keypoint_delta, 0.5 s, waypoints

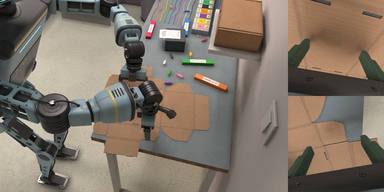R 25 883 616, 2 100 7, -15 7 -99, 95. L -49 927 834, -6 93 -37, 99 1 -14, 100. Base. Camera 1760, 0 75 66, 100 0 0

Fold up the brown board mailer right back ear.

R499568503494502467505498536 L501533500500499500500499500 B500500500
